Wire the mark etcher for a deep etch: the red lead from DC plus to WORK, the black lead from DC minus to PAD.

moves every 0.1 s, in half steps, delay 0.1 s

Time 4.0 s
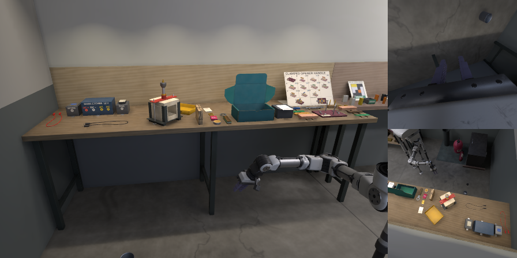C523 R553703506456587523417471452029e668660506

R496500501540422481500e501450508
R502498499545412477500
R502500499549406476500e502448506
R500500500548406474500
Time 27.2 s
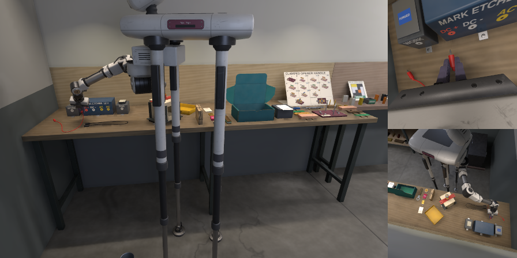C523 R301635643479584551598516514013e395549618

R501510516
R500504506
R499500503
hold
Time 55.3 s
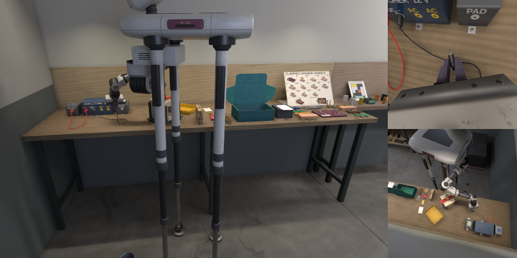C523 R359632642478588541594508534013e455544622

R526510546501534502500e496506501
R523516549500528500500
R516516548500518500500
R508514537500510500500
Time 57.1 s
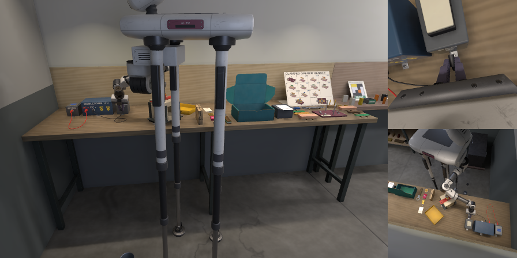C523 R363636660487589545599509512013e453548623

R498498526
R499498528
R498498532
hold
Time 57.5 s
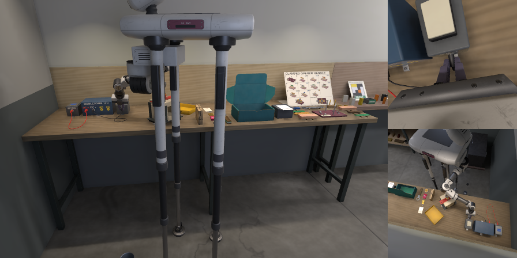C523 R363636663487589544599509512013e453549623

hold
R499498511
R500500500
R499500498
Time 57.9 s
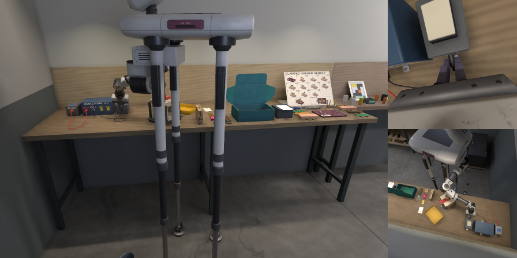C523 R363636663487589544599509512013e453549624

hold
hold
R502498499500500500516
hold
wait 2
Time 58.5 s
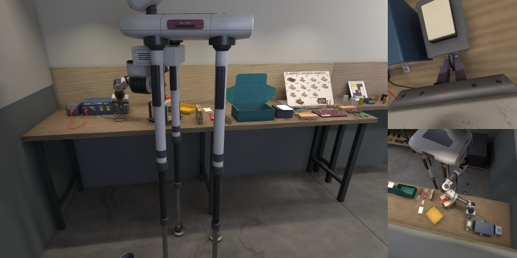C523 R363636663486588545599509512013e453549624

hold
hold
hold
hold
R500490494
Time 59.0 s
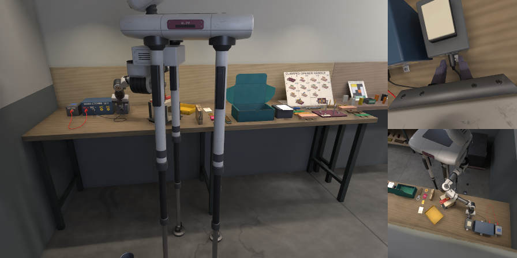C523 R363636662486588545599509512029e453549623

R503470482e504472494
R504448467
R506432454
R507428445
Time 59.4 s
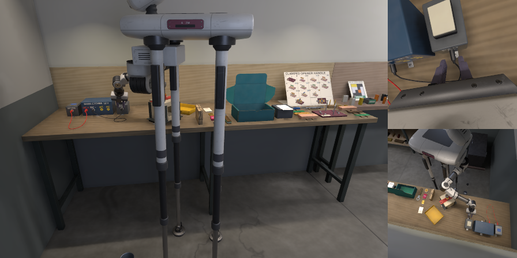C523 R364627656486588546599509512029e455542622

R508430442
R509440444e523484488
R507448449e520494491
R505458458e516492492
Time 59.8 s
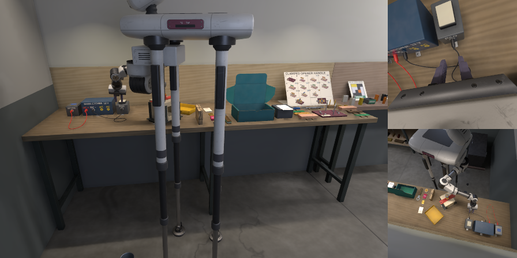C523 R365614645486588545599509512029e460537619

R504464467
R505478475
R503490489
hold
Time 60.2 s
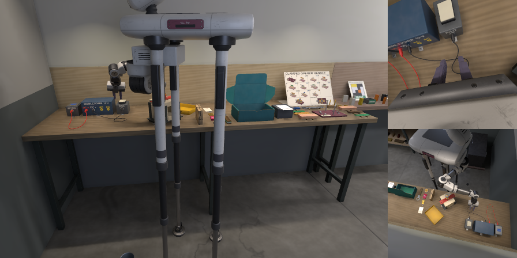C523 R366609640486588545599509512029e462534617

hold
hold
hold
hold
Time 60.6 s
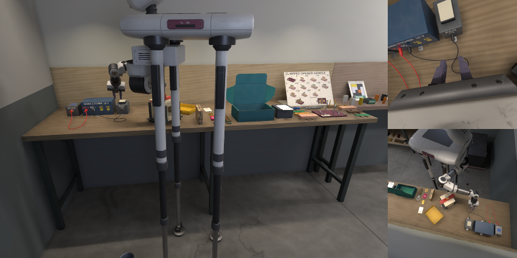C523 R366609640486588545599509512029e462534618

hold
hold
hold
hold
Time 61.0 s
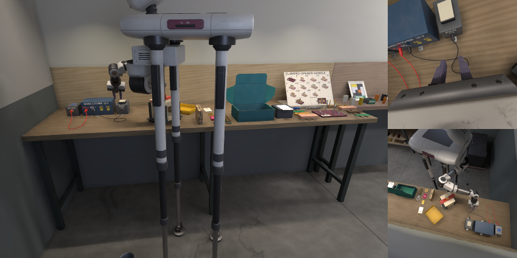C523 R366609640486588545599509512029e462534618

done
